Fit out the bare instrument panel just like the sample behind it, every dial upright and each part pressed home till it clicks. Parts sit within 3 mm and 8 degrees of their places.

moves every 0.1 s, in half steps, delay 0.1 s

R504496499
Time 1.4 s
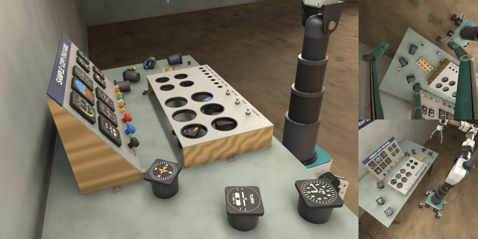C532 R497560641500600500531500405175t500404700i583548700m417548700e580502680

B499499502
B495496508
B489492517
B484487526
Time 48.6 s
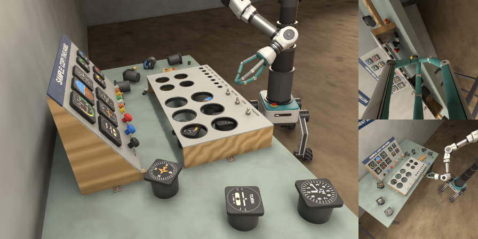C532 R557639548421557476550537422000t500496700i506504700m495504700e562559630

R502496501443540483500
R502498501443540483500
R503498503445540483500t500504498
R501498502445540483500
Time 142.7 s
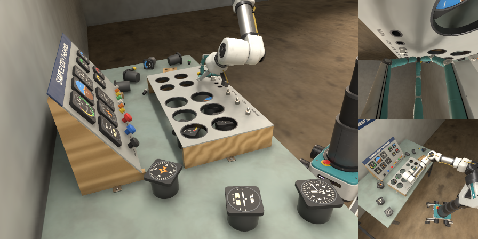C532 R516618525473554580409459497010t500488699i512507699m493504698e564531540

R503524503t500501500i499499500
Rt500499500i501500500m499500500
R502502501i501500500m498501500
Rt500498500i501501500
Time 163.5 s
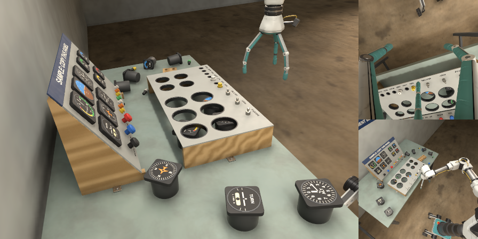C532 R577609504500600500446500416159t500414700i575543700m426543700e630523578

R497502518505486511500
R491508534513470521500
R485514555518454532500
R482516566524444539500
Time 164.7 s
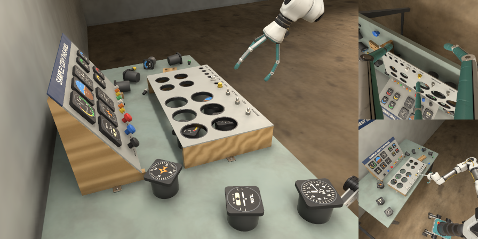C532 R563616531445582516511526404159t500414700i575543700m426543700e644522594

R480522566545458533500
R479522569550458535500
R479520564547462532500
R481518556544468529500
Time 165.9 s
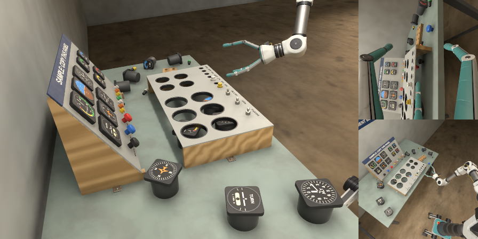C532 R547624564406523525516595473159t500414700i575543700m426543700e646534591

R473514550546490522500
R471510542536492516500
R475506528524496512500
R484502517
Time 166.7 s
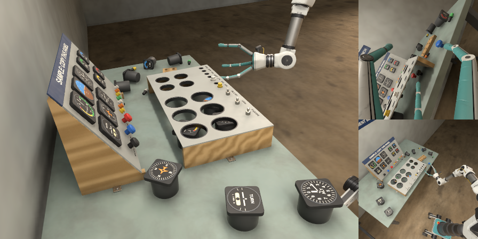C532 R541625573403505523505600498159t500414700i575543700m426543700e645543586

R502496499
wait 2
R477496494
R453498489
R433498484e476518461
R424498483
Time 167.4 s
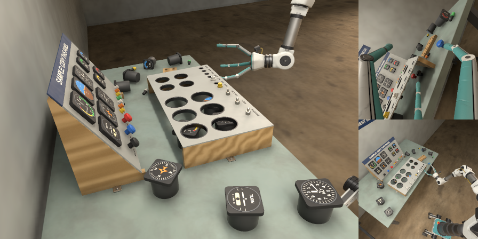C532 R536626572403505523505600499159t500414700i575543700m426543700e643544583

R424498483
R422498481
R424498483
R422496483
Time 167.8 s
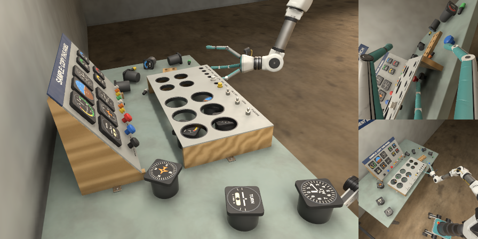C532 R523626569403505523505600499159t500414700i575543700m426543700e639548575

R424496483
R425498485
R431506491493502496500
R440516501487504491500i499500500m501500500
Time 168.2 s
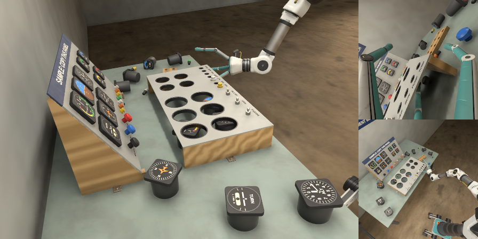C532 R510627567403505523505600499159t500414700i575543700m426543700e636553566

R459528510484508488500m500500499
R479536513486510489500t500502500i498499500m502499500
R502532508491512492500i497498501m503498501
R519518501497516497500t500508501i489494502m511493502
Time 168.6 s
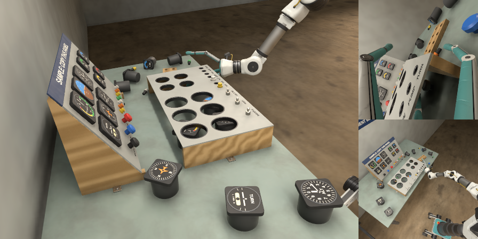C532 R503632568404512526510599490156t500416700i573542700m427542699e635558558

R530506497499520498500t500503500i497498500m503498500
R536500494502522499500t500501500i499499500m502499500
R536496496502524499500t500509501i491494501m510494501
R534496496502524499500t500499499i502501499m499501499e499506488
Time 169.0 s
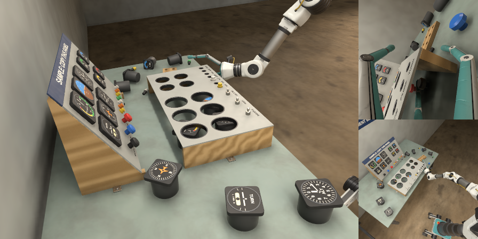C532 R507634569408514536510599489144t500420700i567539701m433539700e636559558

R535496498500522500500t500504500i495497500m505497500
R535496500500520500500t500498499i504503499m495503499
R538496503500520500500i502502499m497502499
R539496505502518499500t500499499i503502499
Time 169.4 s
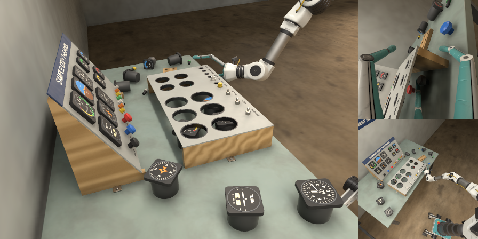C532 R513635569413514547509599488137t500424700i564537701m436537700e636559558

R539496505502518499500
R539496505502518499500t500501500m501500500
R539496505500518500500
R539498505500518500500t500501500i499499500m502499500
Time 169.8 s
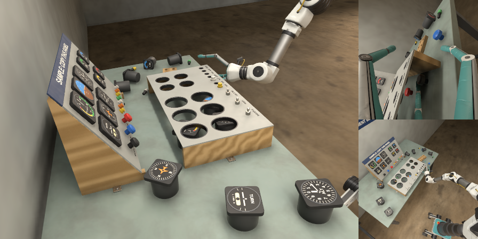C532 R519635571418514556509599487140t500424699i566538700m433539699e636559559

R540498507500518500500t500505501i495497501m506496501
R540496507501518502500t500501500i499499500m501499500
R539496505501518502500
R539496505500516500500m499500500
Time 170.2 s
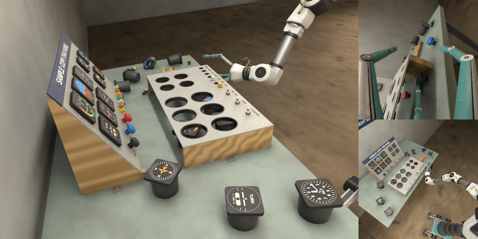C532 R525635573424514563507599486134t500426700i564537700m437537700e637560559

R537498506500516500500t500501500i500500499m500500499
R535498506500516500500t500501500m501500500
R531498506502514499500
R526496505500512500500i499500500
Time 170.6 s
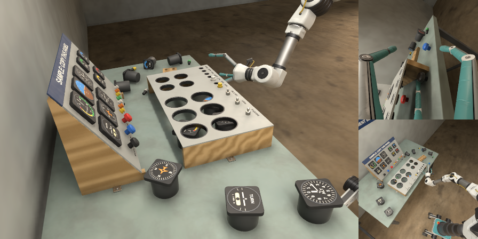C532 R531635574430514570506599486135t500426700i564537699m436537699e638561559

R524496503500510500500
R522496504500510500500
R518496503500508500500
R517496501501508502500i499499500
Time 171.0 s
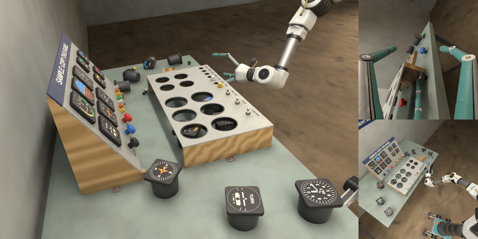C532 R535635575434515574506599485134t500426700i564537699m436537699e638562558

R515496502501508502500t500501500m501499500
R517496501
R516496504500506500500
R518496503500506500500
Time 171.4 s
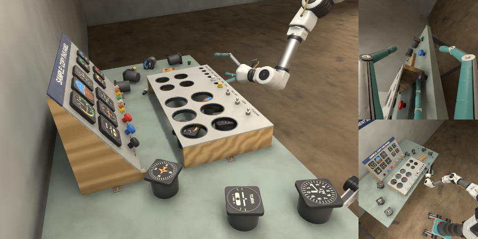C532 R537635576437514576504599485133t500427700i563536699m437536699e639562558

R513496502500506500500
R508494498
R500480492
R498464486
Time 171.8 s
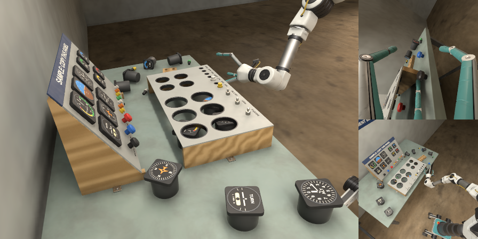C532 R539635576439514578504599485133t500427700i563536699m437536699e638562558

R512454484e490472524
R531452487
R551460489
R558470493
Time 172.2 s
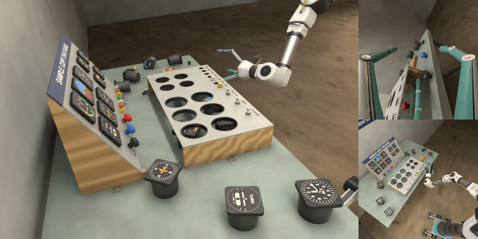C532 R541629574439514578504599485133t500427700i563536699m437536699e638558564

R547482497
R530488497
hold
R510496497
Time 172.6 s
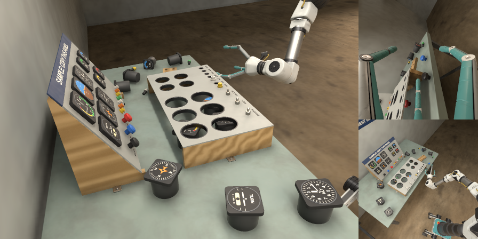C532 R548626573439514578504599485133t500427700i563536699m437536699e639556568

hold
hold
hold
hold
R497494503502486491500t500501500m501500500
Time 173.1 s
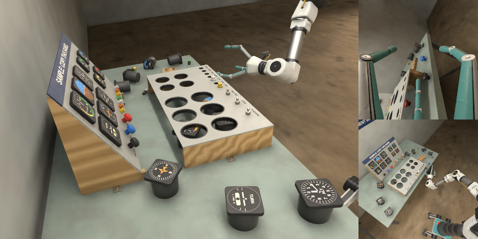C532 R548626573439514578504599485133t500427700i563536699m437536699e639556568

R490492507503470482500t500502500i499499500
R485488513505460476500t500504500i493496501m506497501
R483490513505458474500t500501500i499499500m501499500
R483490511507458475500
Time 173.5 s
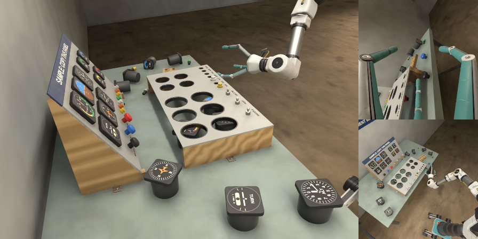C532 R546626574430519569515598488125t500430700i559534700m440535700e641549577

R483490511507456475500i502501500m499501500
R484488511508458479500
R485488513507458481500t500501500i498499500m501499500
R484490511508460483500i499500500m500499500
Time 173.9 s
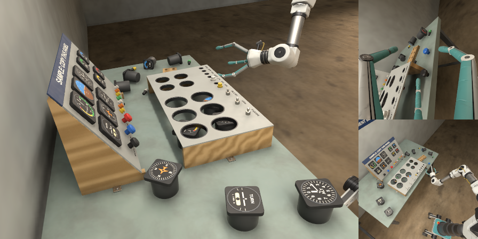C532 R542625575419527552530595498128t500429700i561535700m439535700e644540586

R483492511508458483500
R477492513508462485500
R473492514507468488500
R476494511504478493500
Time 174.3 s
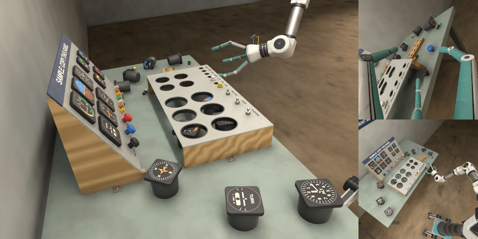C532 R537624576412532534537592510126t500430700i560535699m439534700e647533592

R483494507503486495500
hold
hold
R500496500
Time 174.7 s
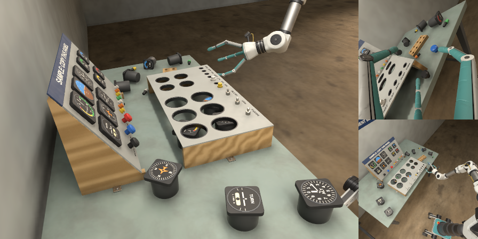C532 R534624577410534528539591514126t500430700i560535699m439534700e647531593

hold
hold
hold
R483498499t500501500i499499500m501500500
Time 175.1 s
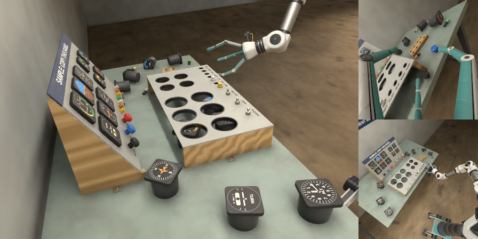C532 R534624577410534527539591514126t500430700i560535699m439534700e647531593

R462502499i500499500
R447508503i500499500
R447518509i500501500
R458528514i500501500
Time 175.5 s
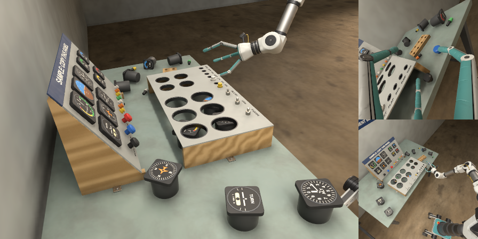C532 R527626577410534527539591514125t500431700i560534699m440535700e645534590

R475536514500502500500t500501500i499500500m501499500
R492528502502514499500t500505500i494496500m506497500e481530464
R506514492502530499500t500502500i498499500m501499500
R513502480501542498500t500504500i495497500m504498500
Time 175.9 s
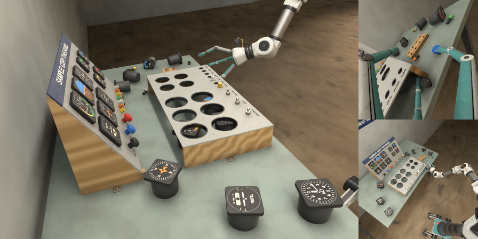C532 R523631579412534533540591512118t500434700i556532699m443533700e642539585

R518500476503550497500t500501500i501500500m500500499
R520498475503552497500m500500499
R519500473503552497500i501500500m500501500
R515498475501552498500m501500501
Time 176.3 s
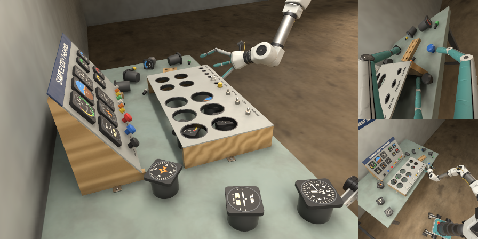C532 R527632577425535556543590502117t500435700i556532699m444533699e637545575

R515498475501550498500i499500500
R511498482501536498500
R509494487
R503476489
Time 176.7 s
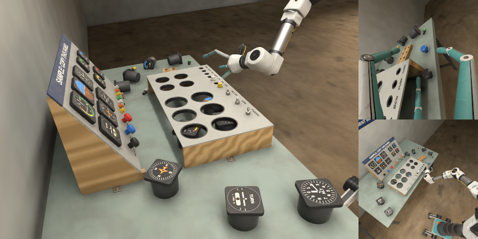C532 R529632575439536571544589493116t500435700i556532699m445532700e634551565

R502458485
R523452485501498504500
R549456490504496505500
R570466496
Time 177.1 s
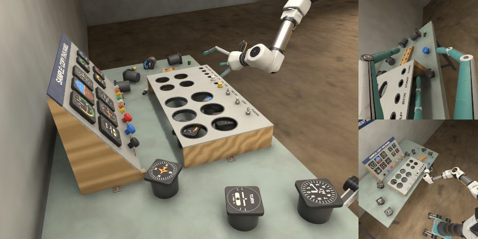C532 R532626573439535571543590493116t500435700i556532699m445532700e634548568

R575474499
R558484500
R537492499
R519494501
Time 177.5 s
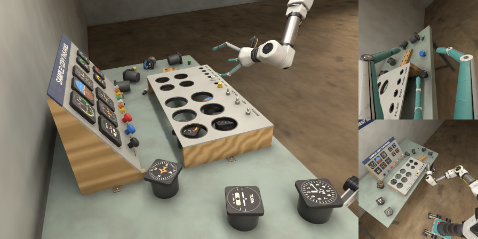C532 R541623573438534571542590494116t500435700i556532699m445532700e637545575

hold
hold
hold
hold
R513490502485506506500t500502500i497498500m502499500e502484514
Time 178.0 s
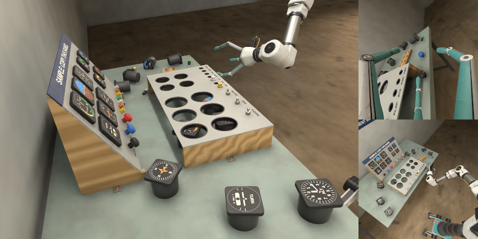C532 R542623573438533571542590494116t500435700i556532699m445532700e637545576

R523484506467512516500t500508500i489494500m509494500
R533476511449518523500t500504500i497498500m503498500
R537474512438522529500t500506500i493496500m507496500
R540474515432524530500t500501500i501501500m500500499
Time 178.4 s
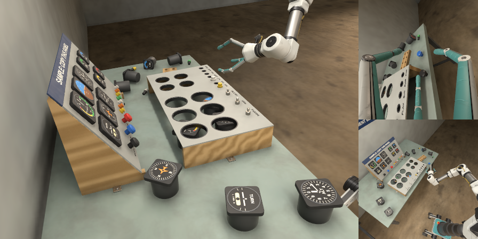C532 R546621574440543567531590470101t500442700i549528699m451529700e640539583

R540474515432524530500t500502500i499499500m501499500
R540472515430524531500t500502500
R537474514431524529500t500503500i498499500m502499500
R533476513437522527500t500503500i495497500m505497500
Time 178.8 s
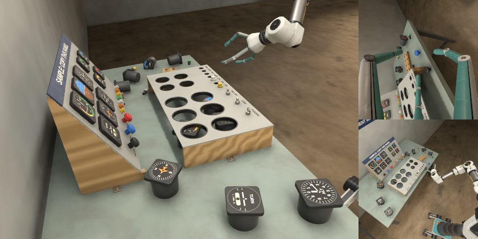C532 R552618576439557555510575435097t500445700i548527699m452528700e647529594

R524480510444520523500t500509499i488493499m512493499
R512486507453520518500t500502500i498499500m502499500
R499490504458518512500t500501500
R490496503463520509500
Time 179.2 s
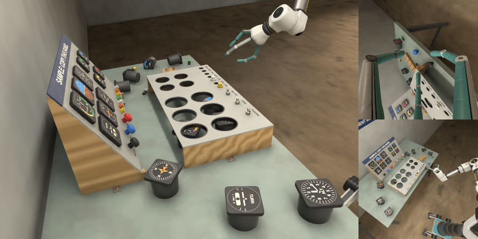C532 R554617577438565545494553415086t500449699i542524699m457525700e652521600

R484498503464522506500t500502500i499500500m501500500
R481506499457530504500t500505500i493496500m507496500
R476510497451538502500t500502500i498499500m502499500
R474516495444546502500t500504500i496498500m504498500
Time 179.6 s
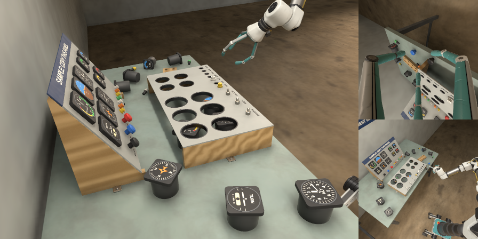C532 R551618577443572538479532408079t500453699i539523699m461523700e653519601

R472520496442550500500t500510499i489494498m511494498
R472520496439552499500t500501500i499499500m501499500
R472520496439552499500t500507499i492495499m508495499
R472522498439552499500t500500501i503501501m498501501
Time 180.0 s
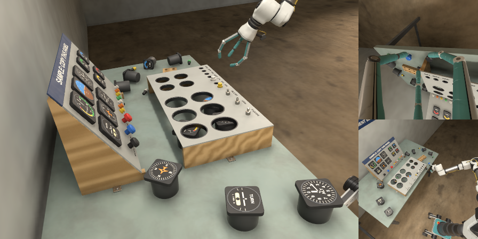C532 R547623576452584527453502412066t500459699i534520699m466520699e651520600

R472524498439554499500t500501501i500500501m501500501
R473524500437554500500t500500501m498501501
R472524498437554500500t500503500i497499500m502498500
R475524499439552499500t500504499i495497499m505497499
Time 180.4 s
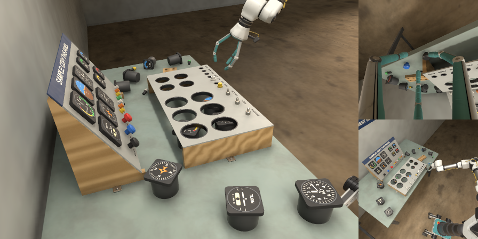C532 R542628574459591510429475434064t500461700i533519700m467519700e650522598

R475524499441550499500t500509498i488493497m512493497
R479522500448544499500t500501500i500499500m501500500
R483516499456538500500t500507499i493496499m507496499
R491510497471526500500t500498501i504502502m496503502e488508489
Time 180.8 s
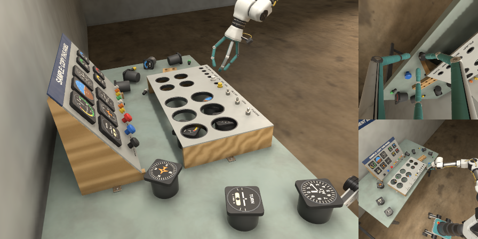C532 R538633573460591492415460465049t500468699i526515698m474515699e649524597

R497504497484514501500i503502501m496502501
hold
R502498499498502501500
hold
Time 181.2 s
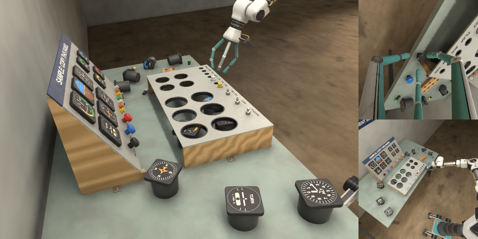C532 R537634573459591488413458474055t500466699i529517699m470517700e648524596

hold
hold
R497514497500500500500
R488530495
R483544492
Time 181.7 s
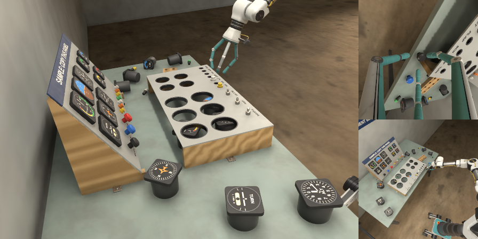C532 R536636573460591488413458474055t500466699i529517699m470517700e647525595

R481546491t500503500i498499500m502499500
R488532493t500508500i493496500m507496500
R494518495t500512500i490494500m510494500
Rt500512500i490494500m510494500
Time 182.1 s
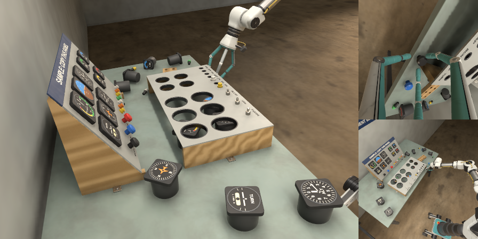C532 R533642572460591488413458474040t500474699i523513700m477513700e644531591

Rt500512500i490494500m510494500
R504498499t500501499i496498499m504498499
Rt500506496i486493494m514493494
Rt500515493i474487488m526487488
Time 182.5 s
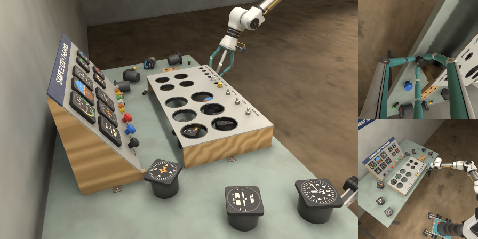C532 R533642572459591488413458474027t500483698i520509699m480509699e644531590

R506492498t500521492i466483485m534483485
R512460499
R522420498t500515494
R539380499
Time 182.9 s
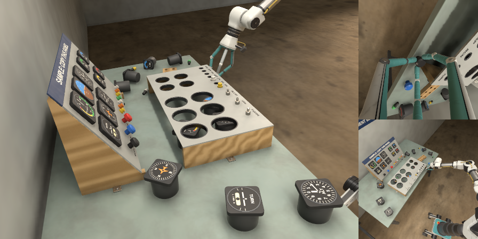C532 R534638572460591488413458474021t500489695i519507698m481507698e645528593

R560360497
R571358492m534486486
R570370482
R551404460
